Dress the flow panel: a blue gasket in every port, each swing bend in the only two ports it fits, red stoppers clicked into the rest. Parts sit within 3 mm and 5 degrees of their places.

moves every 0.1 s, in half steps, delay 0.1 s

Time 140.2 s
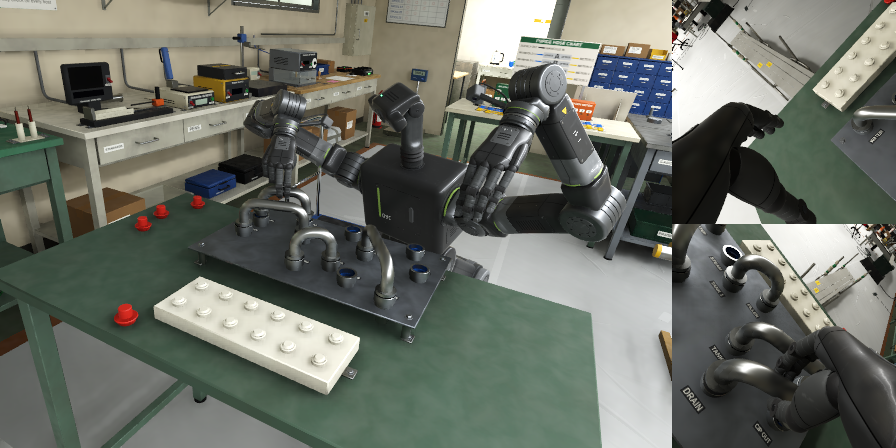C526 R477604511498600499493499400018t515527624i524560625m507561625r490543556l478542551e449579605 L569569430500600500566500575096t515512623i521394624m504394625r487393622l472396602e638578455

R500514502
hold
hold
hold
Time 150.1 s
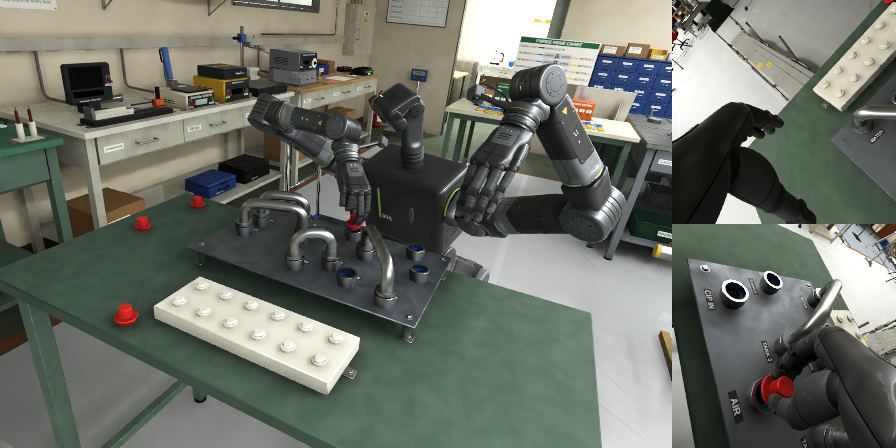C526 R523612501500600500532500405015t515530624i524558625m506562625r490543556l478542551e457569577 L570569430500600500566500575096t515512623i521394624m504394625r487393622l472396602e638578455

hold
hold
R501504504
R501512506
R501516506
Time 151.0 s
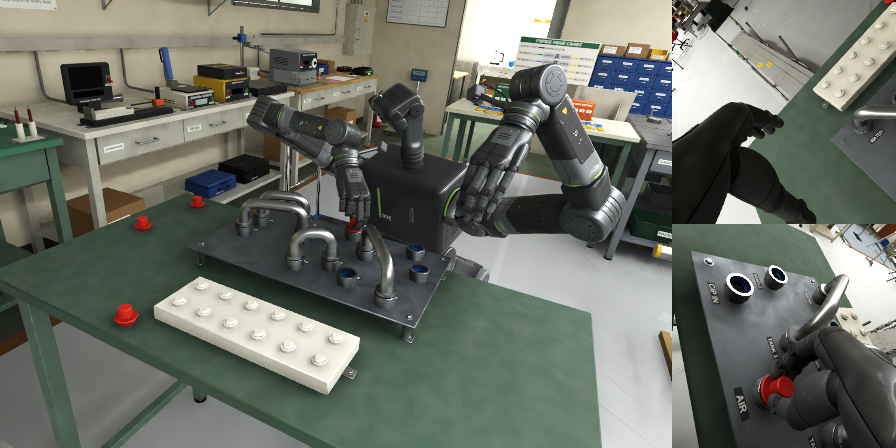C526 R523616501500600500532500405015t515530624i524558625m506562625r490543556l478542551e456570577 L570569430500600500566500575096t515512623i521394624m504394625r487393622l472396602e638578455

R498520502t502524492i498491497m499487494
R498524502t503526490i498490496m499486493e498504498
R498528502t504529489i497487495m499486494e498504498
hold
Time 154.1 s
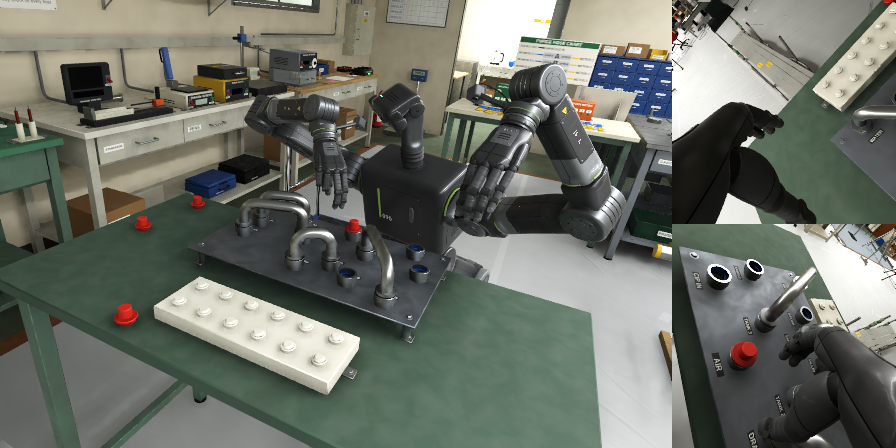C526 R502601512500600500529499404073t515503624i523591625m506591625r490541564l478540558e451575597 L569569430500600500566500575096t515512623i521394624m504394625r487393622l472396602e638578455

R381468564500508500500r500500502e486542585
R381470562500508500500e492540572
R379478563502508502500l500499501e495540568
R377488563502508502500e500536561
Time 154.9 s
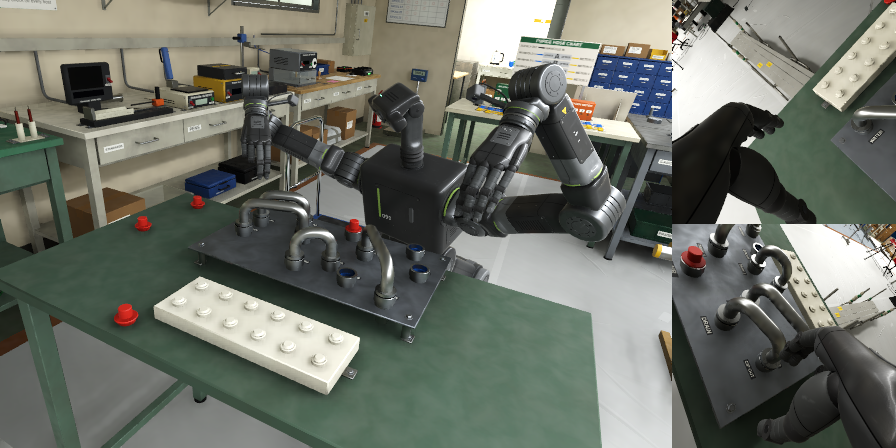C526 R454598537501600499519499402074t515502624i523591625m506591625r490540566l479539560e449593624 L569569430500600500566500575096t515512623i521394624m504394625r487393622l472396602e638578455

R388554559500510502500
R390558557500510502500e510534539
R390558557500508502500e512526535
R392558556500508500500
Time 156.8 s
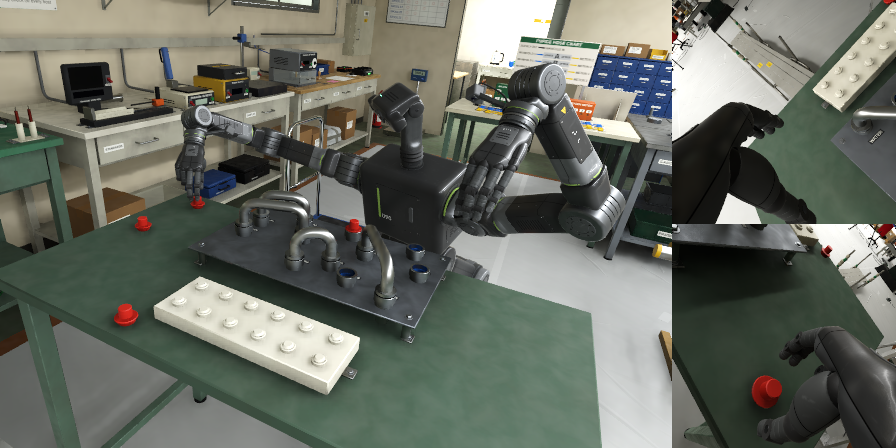C526 R408627560500600500507500400074t515502624i523591625m506591625r490540566l479539560e452606636 L569569430500600500566500575096t515512623i521394624m504394625r487393622l472396602e638578455

hold
hold
R502514500t500505500i500495500m500495500
R502530498t500511500i500490500m500489500
R502532500t500512500i500488500m500488500
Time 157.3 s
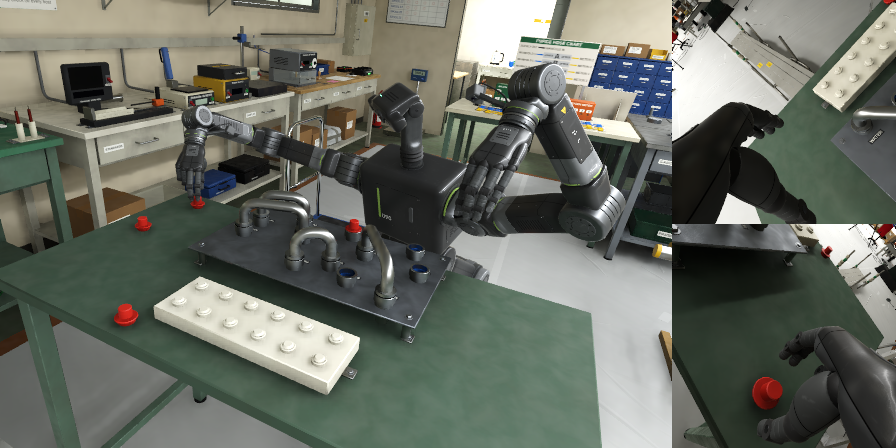C526 R408629560500600500507500400069t515504624i523588625m506589625r490540566l479539560e452606637 L569569430500600500566500575096t515512623i521394624m504394625r487393622l472396602e638578455

R502520500498500500500t500512500i500489500m500488500
R502508500t500510500i500488500m500488500
R502502500t500510500i500488500m500488500
Rt500509500i500488500m500488500
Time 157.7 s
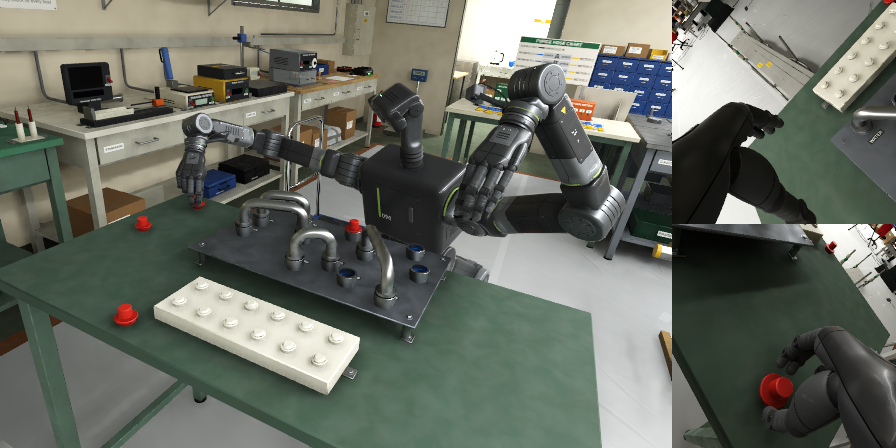C526 R408633560500600500507500400040t515519624i523573626m506573626r490540566l479539560e453607638 L569569430500600500566500575096t515512623i521394624m504394625r487393622l472396602e638578455

Rt500510500i500487500m500487500
Rt500510500i500494500m500494500
Rt500510500i500494500m500495500
Rt500506498i500497499m500496498r500500499l500501499
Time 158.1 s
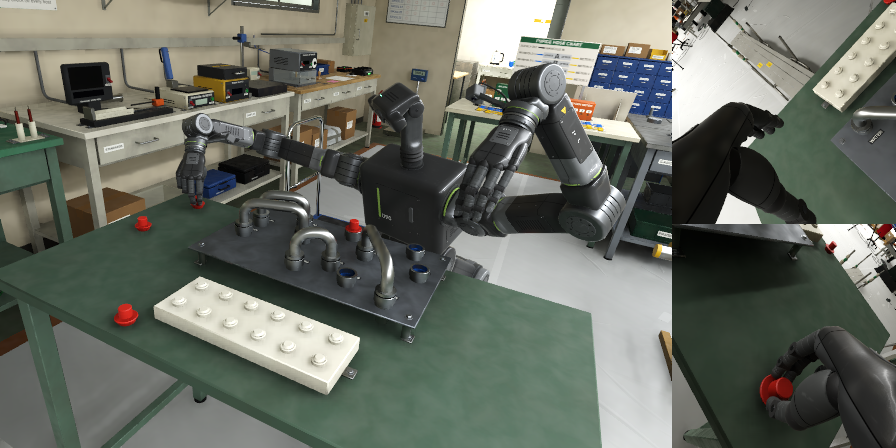C526 R408633560500600499507499400019t515528625i523561626m506562626r490540566l479539560e453607638 L569569430500600500566500575096t515512623i521394624m504394625r487393622l472396602e638578455

Rt501517494i499491497m500490495r500500497l501501498
Rt503527488i498487494m499484491l501500497
R504496501t502519493i498492497m499489495r500500497l501501497
R514484498500498500500t501521493i498490497m499487495r500500497
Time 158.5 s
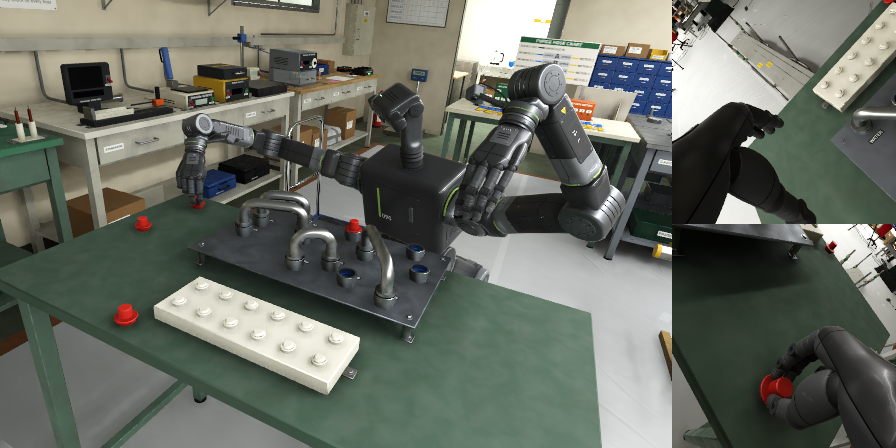C526 R408633560500600500507500400015t516530624i524558625m506561625r490540564l479539557e453607638 L569569430500600500566500575096t515512623i521394624m504394625r487393622l472396602e638578455

R531472493500494500500r500500497l500500498
R564464481500488500500r500500497l500500498
R593462475500484500500
R616460469500480500500r500501497l500501498
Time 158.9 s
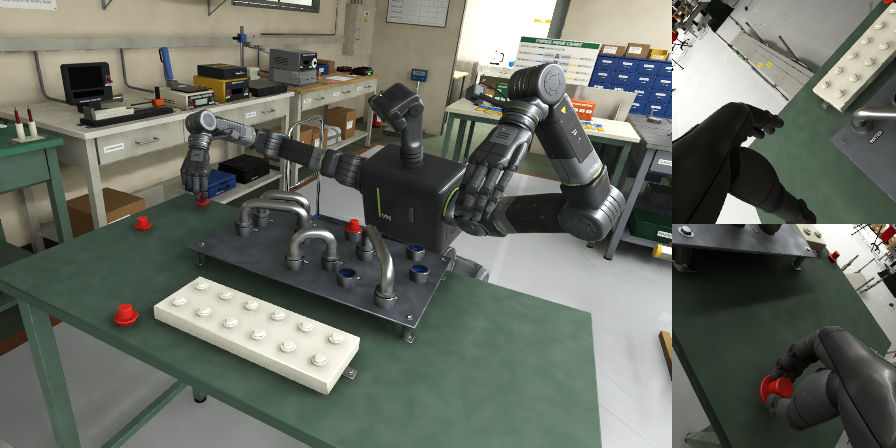C526 R416628557500600500512500401015t516529624i524558625m505560626r490540560l479540554e453607639 L569569430500600500566500575096t515512623i521394624m504394625r487393622l472396602e638578455

R626460467500478500500
R632462464500476500500t501524492i498490496m500486494l500501498e499486494
R630462462500476498500t501527490i498488495m500485493r500501498l500501498e493482485
R632462462500476498500t501530488i497487494m500483492e491474479 Le502498502
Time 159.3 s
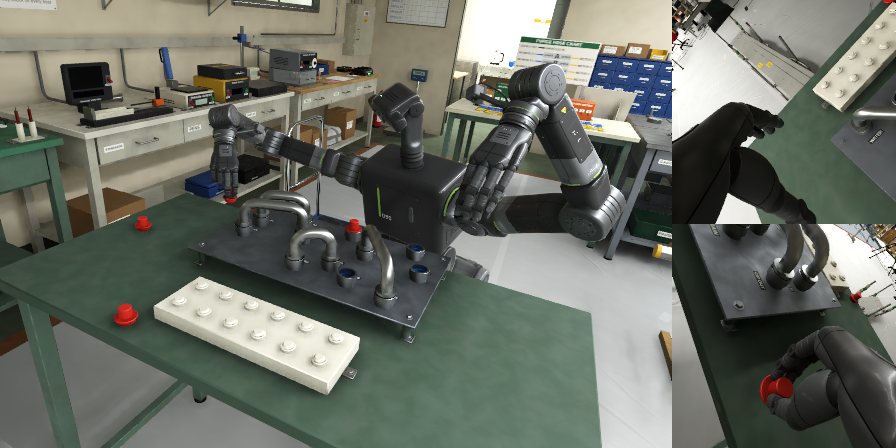C526 R441621550499600500527500404015t516529624i524558625m505560626r490541558l478541552e453605638 L569569430500600500566500575096t515512623i521394624m504394625r487393622l472396602e638577455

R632464464500476498500r499501499
R632462464500474500500r499502499
R630462462500472498500
R627466459500474498500e482456440
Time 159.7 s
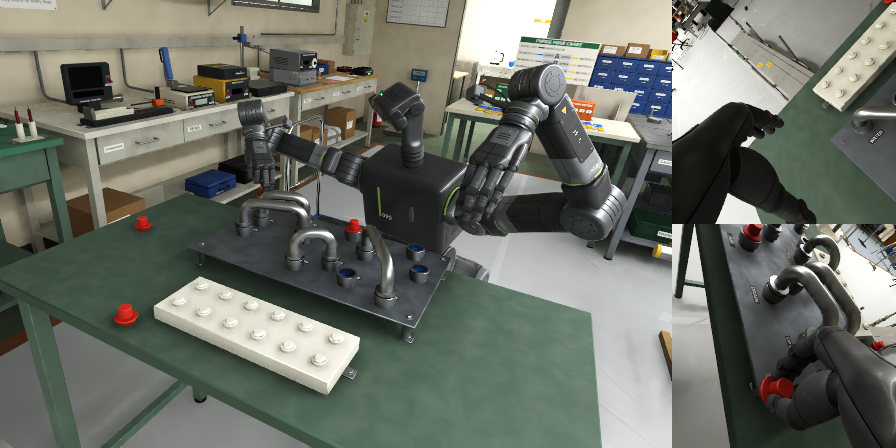C526 R466614543499600500543500410014t516529624i523557625m506560626r490542556l478542551e450599631 L569569430500600500566500575096t515512623i521394624m504394625r487393622l472396602e638578455

R628468455500478498500e484448428
R625472449500480500500e488440417
R622476441500478498500e490442404
R620482432498478498500t501529489i499488496e499438393
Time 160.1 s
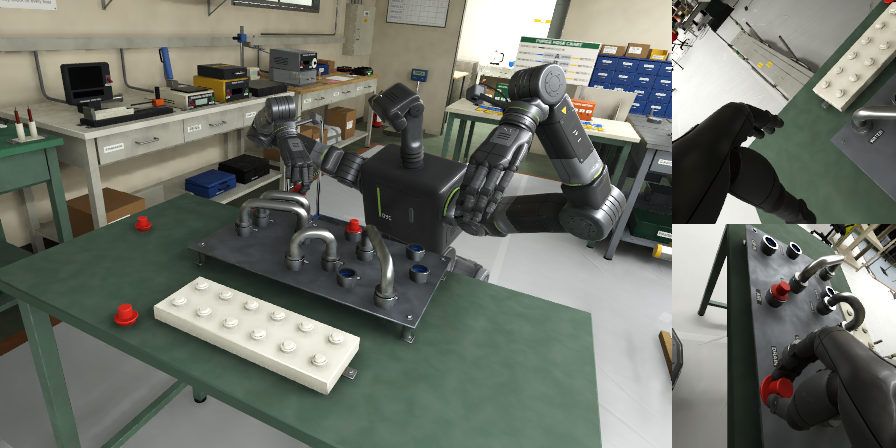C526 R491608533500600500557501418014t516529624i523557625m506560626r490543556l478542551e448587614 L569569430500600500566500575096t515512623i521394624m504394625r487393622l472396602e638578455

R616488426498480498500
R613492423500478500500
R610492419500474498500e528454362
R610494417498472498500t500527490i497490496m499484492e539460366
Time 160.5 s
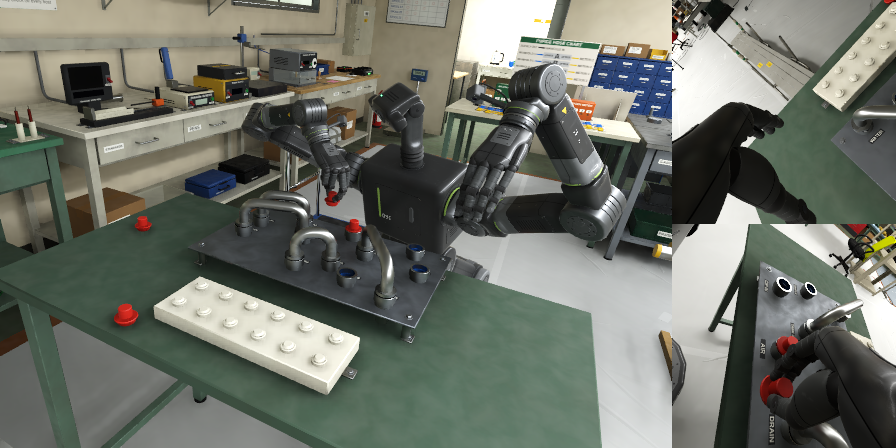C526 R514606518500600501569501427014t516529624i524557625m506560626r490543556l478542551e451576589 L569569430500600500566500575096t515512623i521394624m504394625r487393622l472396602e638578455

R610494415498474498500t500525491i497491497m499485493e549466368
R608494417498474498500e559476369
R608492417498474498500t500524491e568488371
R608496417498476498500t500524492i499491496e578490380
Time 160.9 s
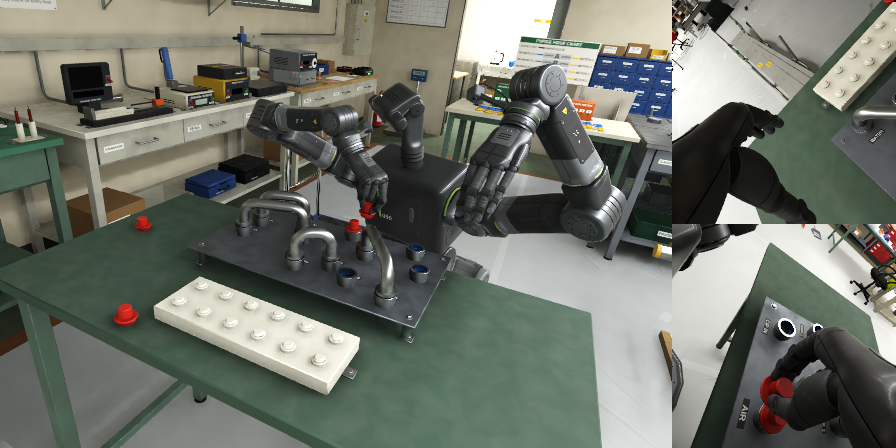C526 R536605501500600501581500441015t515529624i523557626m506561626r490543556l478542551e462571563 L570569430500600500566500575096t515512623i521394624m504394625r487393622l472396602e638578455

R606502420498480500500
R592514430498484500500t500523492m499486493
R572526446498488500500i498492497
R539532467498492498500t501525491m499485493
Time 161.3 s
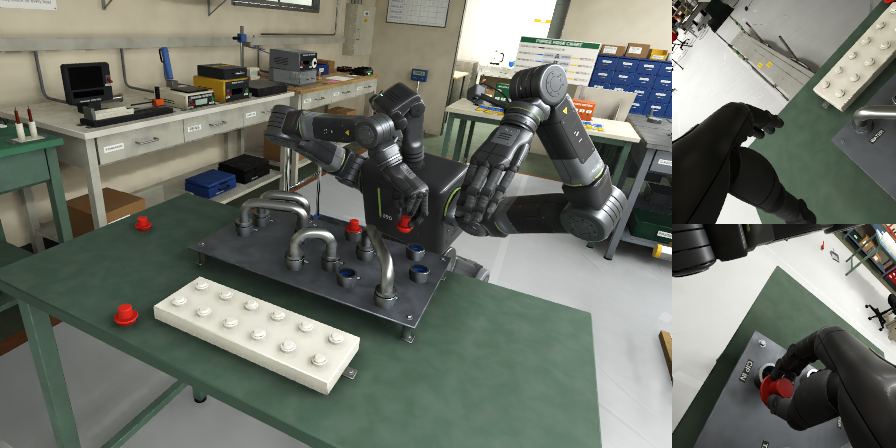C526 R556607485500600501588501453015t515529624i524557625m506561626r490543556l478542551e477571543 L570569430500600500566500575096t515512623i521394624m504394625r487393622l472396602e638578455

R514528488498496498500t501527490i498491496m499484492
R502518500t501524492i498492497m499486493e501508494
Rt500519494i499494498m499488495e502498500
Rt500520493m500487494
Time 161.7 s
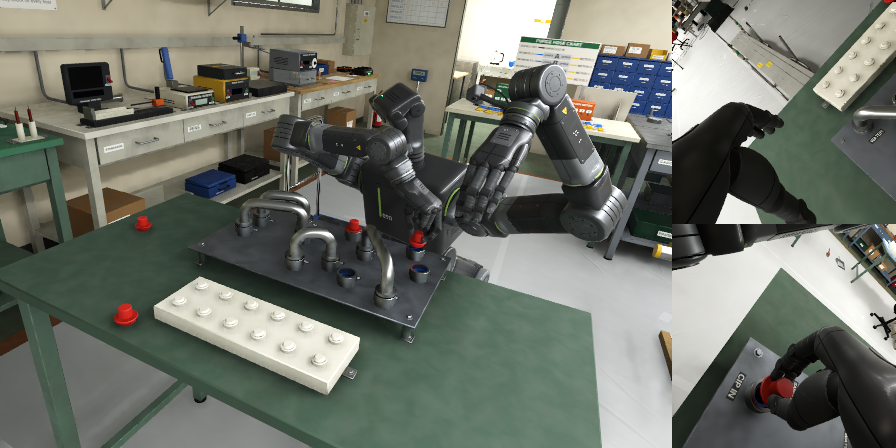C526 R560612482500600500590500456015t515529624i524557625m506560626r490543556l478542551e478573541 L569569430500600500566500575096t515512623i521394624m504394625r487393622l472396602e638578455

hold
hold
hold
Rt501522493i498493498
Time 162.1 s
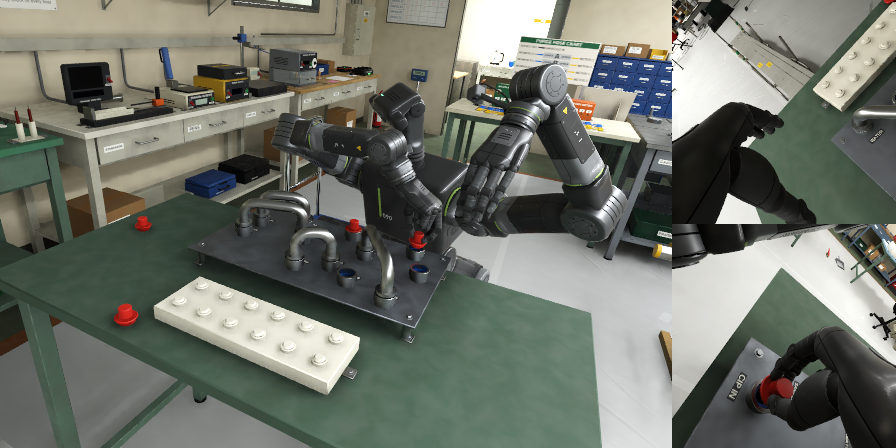C526 R560612482500600500590500455015t515529624i524557625m507561626r490543556l478542551e478573541 L570569430500600500566500575096t515512623i521394624m504394625r487393622l472396602e638578455

hold
hold
hold
hold
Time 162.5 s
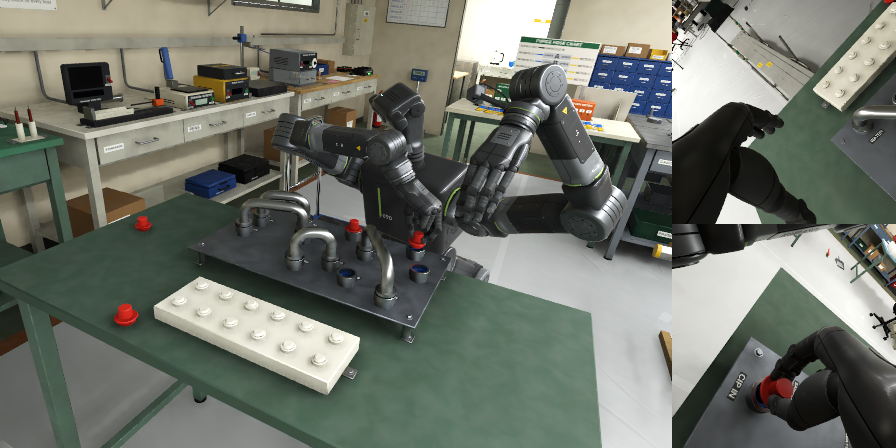C526 R560612482500600500589500455015t515529624i524557625m507561626r490543556l478542551e478573541 L570569430500600500566500575096t515512623i521394624m504394625r487393622l472396602e638578455

R497498505t501520493
hold
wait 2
R501504504
R503510506
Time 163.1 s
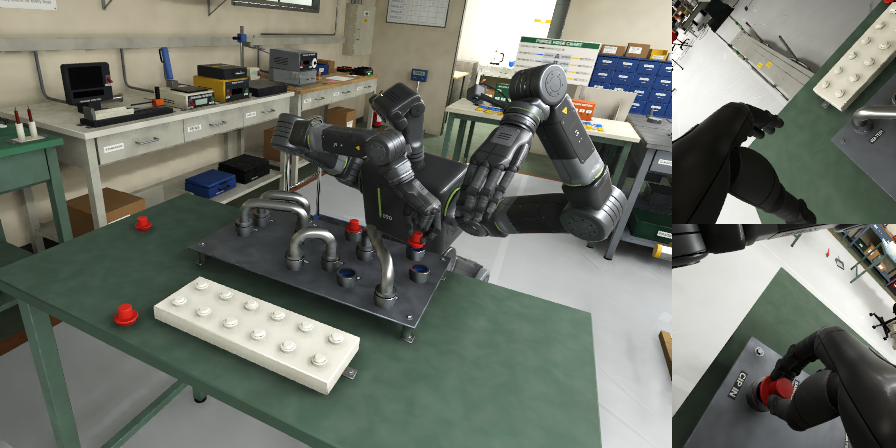C526 R559612482500600500589500455015t515529624i524557625m507561626r490543556l478542551e478573541 L570569430500600500566500575096t515512623i521394624m504394625r487393622l472396602e638578455

R503514506t501522493
R501514504
R498516502
R498516502
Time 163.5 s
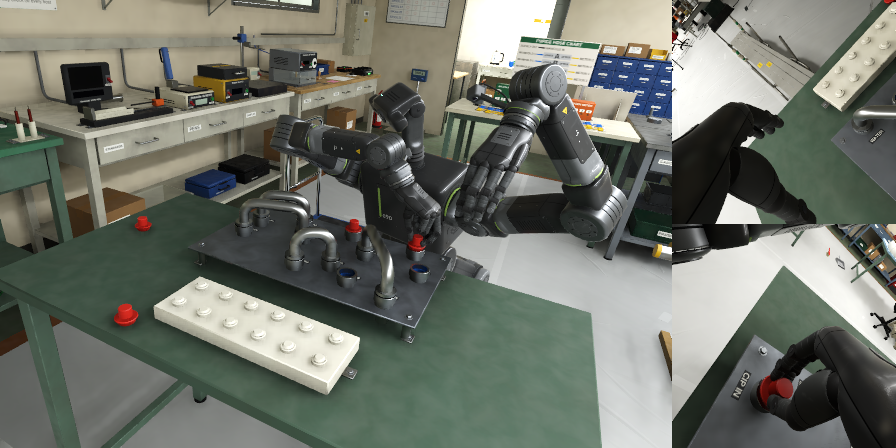C526 R560615483500600500589500455015t515529624i524557625m507561626r490543556l478542551e477575541 L570569430500600500566500575096t515512623i521394624m504394625r487393622l472396602e638578455

R500516502
R500522502t501525492i498492497m498485493
R500524502t502528490i498490496m498484492
R500528502t503531488i497487494
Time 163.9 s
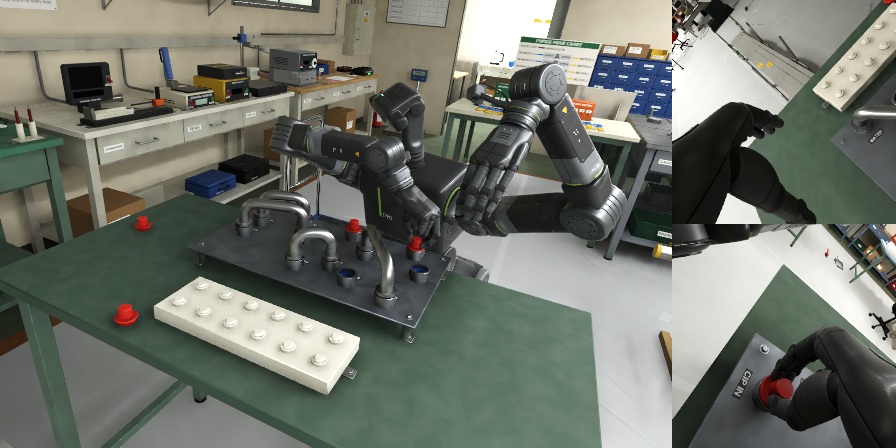C526 R560616483501600499589499455015t515529624i523557625m506560625r490543556l478542551e477575541 L570569430500600500566500575096t515512623i521394624m504394625r487393622l472396602e638578455

hold
hold
R500520502
R500510502
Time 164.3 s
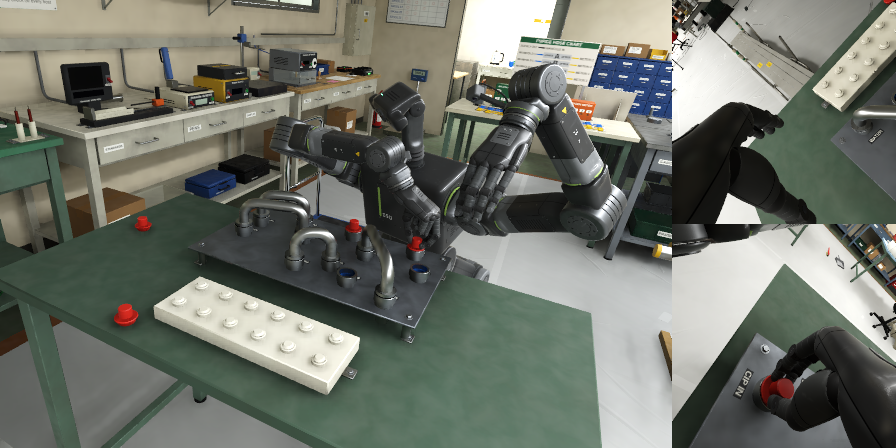C526 R560616483500600500589500455014t515529624i523557625m505560625r490543556l478542551e477575540 L570569430500600500566500575096t515512623i521394624m504394625r487393622l472396602e638578455

R500502502
R500494502e501494504
hold
R500492502
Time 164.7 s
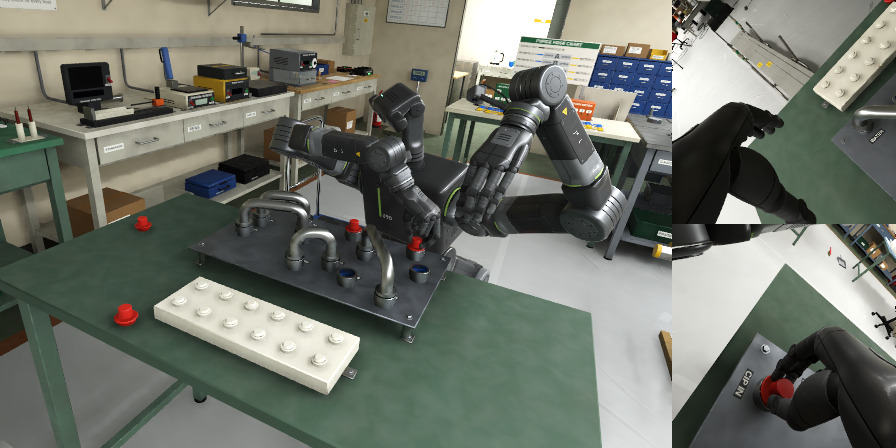C526 R560616483500600501590500456014t515529624i522557625m505560625r490543556l478542551e477575541 L570569430500600500566500575096t515512623i521394624m504394625r487393622l472396602e638578455

hold
hold
hold
R500496502500498500500t501516496i499493498m501492497
R500498502500496500500t500499500i500499500m500499500
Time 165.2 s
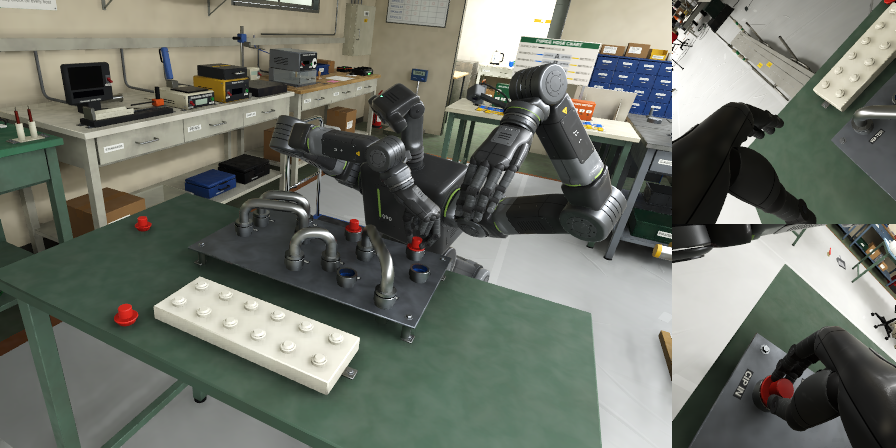C526 R560616483500600500590500456014t515529624i522557625m505560625r490543556l478542551e477575541 L570569430500600500566500575096t515512623i521394624m504394625r487393622l472396602e638578455

Ri500501500m500501500
Rt500499500i500502500m499502500
R498498502t500499499i500502499m500502499
R498496502t500498500i500503500m500503500
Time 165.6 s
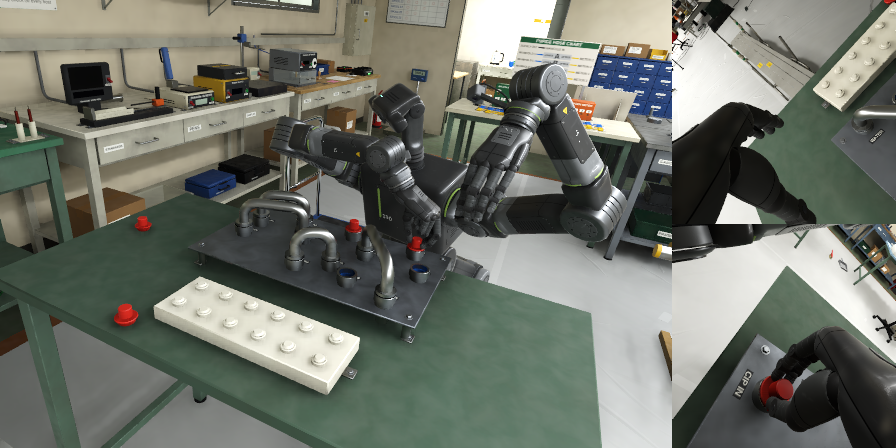C526 R560616483500600500590500457019t515526625i523559625m505562626r490543556l478542551e477575540 L570569430500600500566500575096t515512623i521394624m504394625r487393622l472396602e638578455

R494478503t500493500i500512500m500509500r500499504l501498502
R485458507500504500500t500489500i500519500m501514500l501497503
R449444512498512500500t500486500i500520500m501517500r500498507l500498505
R412440521498518500500t500484500i501518500m501518500e455480558
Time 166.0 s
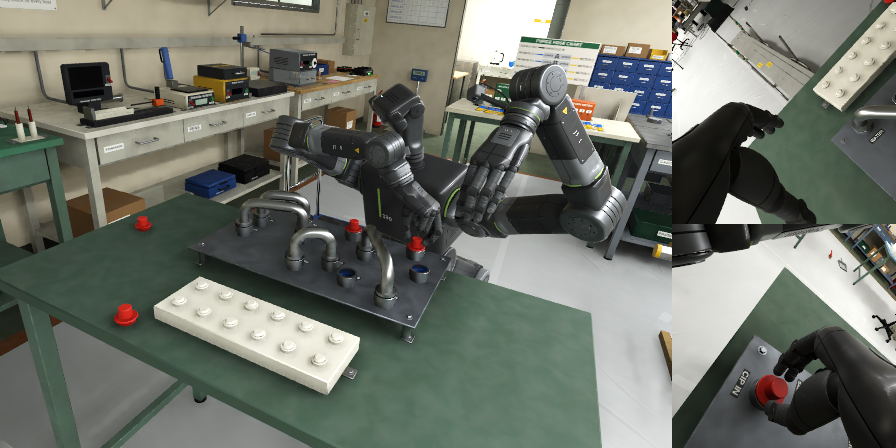C526 R558611483500600500590500456040t515518624i523573625m505573625r490542559l479539553e476573543 L570569430500600500566500575096t515512623i521394624m504394625r487393622l472396602e638578455

R379448526500524500500t500485500i501515500m501516500r500501503l500500503e438486577
R365458528502528500500t500491500r500500502e435496584
R361468529500530500500r500500502l501500502e435506588
R361470529500528500500i500501500e445508584
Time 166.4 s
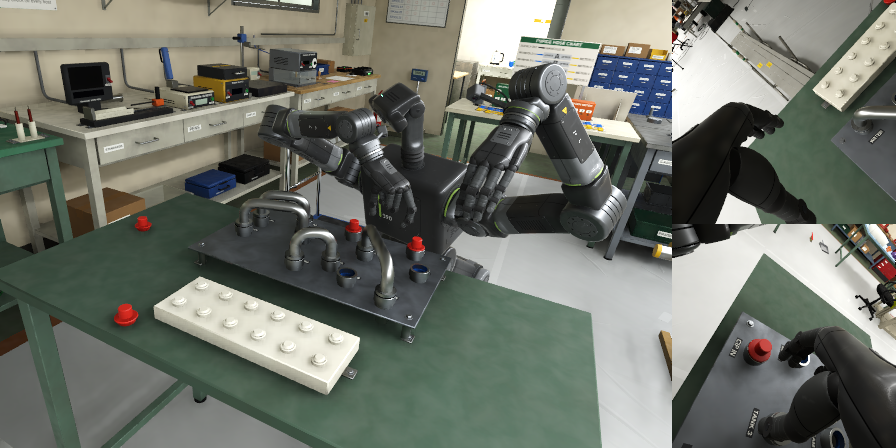C526 R534601488501600500581499441073t515503624i524591625m506591625r490541564l478539557e463572560 L569569430500600500566500575096t515512623i521394624m504394625r487393622l472396602e638578455

R359470529500530502500l501500502e451510585
R359470531500530502500r500499501e461510581
R363472531500532502500l500500501e470510574
R363472529500534500500e475510569
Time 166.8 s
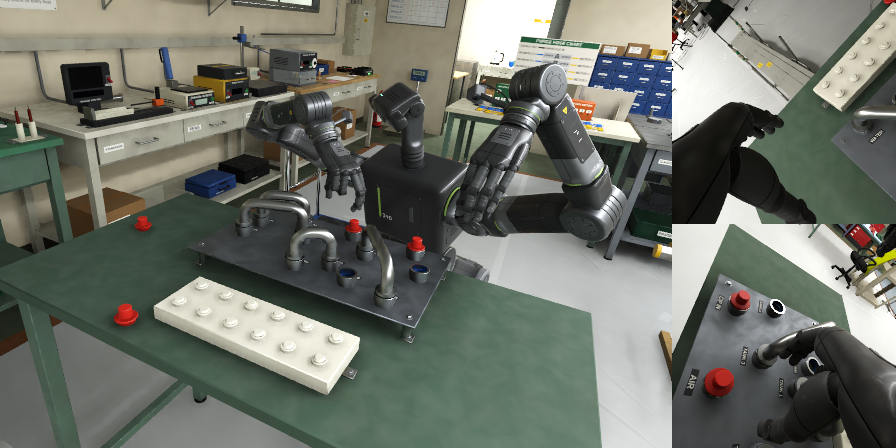C526 R506596493500600499567499425074t515502624i524591625m506591625r490540566l479539559e454574577 L570569430500600500566500575096t515512623i521394624m504394625r487393622l472396602e638578455

R364476526500532500500e479512560
R363482529500526500500e482516552
R361496529502524502500e483522545
R359504529500526502500e485522543
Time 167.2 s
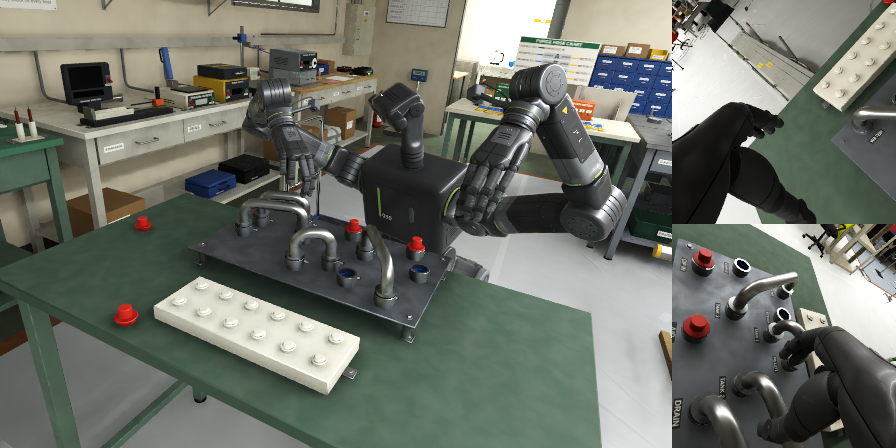C526 R479592499501600499550499413074t515502624i524591625m506592625r490540566l479539559e450577589 L570569430500600500566500575096t515512623i521394624m504394625r487393622l472396602e638578455

R361518529500524502500e486524537
R363528531500524500500
R367536528500528500500
R371540527500534502500
